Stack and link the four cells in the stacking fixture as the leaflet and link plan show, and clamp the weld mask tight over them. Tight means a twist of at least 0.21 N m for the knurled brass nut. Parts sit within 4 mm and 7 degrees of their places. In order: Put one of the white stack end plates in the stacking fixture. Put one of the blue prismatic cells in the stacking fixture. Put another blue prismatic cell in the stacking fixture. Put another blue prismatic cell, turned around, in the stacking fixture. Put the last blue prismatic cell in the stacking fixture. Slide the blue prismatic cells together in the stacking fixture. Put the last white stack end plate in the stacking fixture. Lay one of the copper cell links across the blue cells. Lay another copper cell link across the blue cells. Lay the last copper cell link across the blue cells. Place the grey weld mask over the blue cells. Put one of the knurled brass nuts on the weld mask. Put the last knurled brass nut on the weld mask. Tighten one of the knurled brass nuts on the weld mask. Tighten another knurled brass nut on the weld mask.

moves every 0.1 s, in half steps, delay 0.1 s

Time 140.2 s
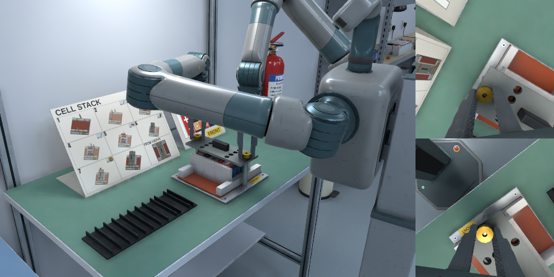C524 R530639523500600500400500495028e556510576 L489639558500600500600500495029e462569478

R502498500500492500510 L500498498500492500510
R502498500500454500508 L500498498500454500507
R502498500500410500500 L502498500500410500500
R504498500500378500500 L504498502500378502500e504482502
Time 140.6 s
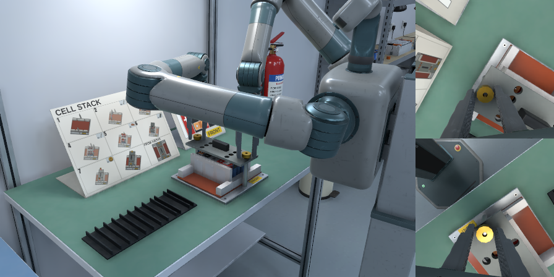C524 R530639523500600500402500480036e554513580 L489639558500600500600499509036e462568477

R504498502500366502500 L504498502500366500500
R504498500500364502500 L504498500500364500500
R504500500500364502500 L504498498500364500500e504482500
R502500498500364500500 L502498500500364500500
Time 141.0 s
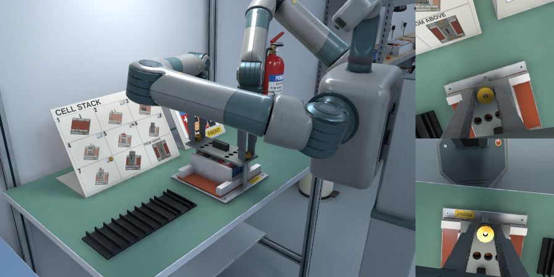C524 R530639523500600500447500415036e549523590 L489639558500600500562500578036e462565478

R502500498500364500500 L502498500500364500500
R502498500500362500500e481556536 L502498500500362498500e506480503
R502498500500360502500 L502498500500360500500
R502498500500358500500 L502498498500358500500
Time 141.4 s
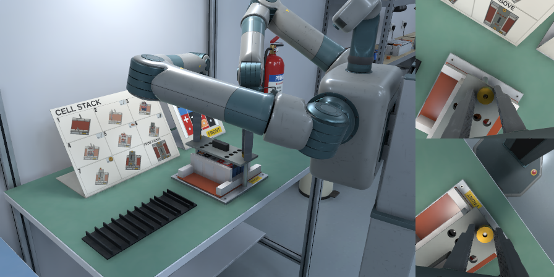C524 R530639523500600500527500404036e546533597 L489639558500600500484500599036e464560478

R502500500500358500500e483554529 L504498500500356500500e506474503
R502500500500358500500 L502498500500356500500
R502500500500358502500 L502498500500356500500
R504498500500358500500e488548523 L502498498500356500500
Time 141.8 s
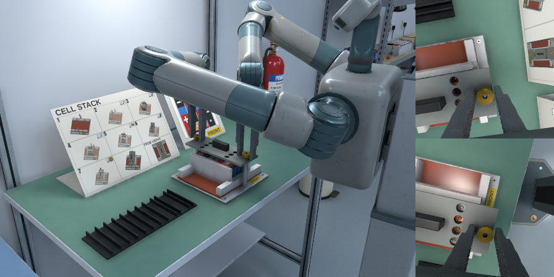C524 R529639523500600500591500459036e543542601 L489639558500600500414500551036e465556479

R504498500500356500500 L504498498502356500500
R502498500500356500500 L504496500502358500500e512468503
R502500498500356500500 L502498500500358500500
R502500498500358500500e491542515 L502498500500358500500
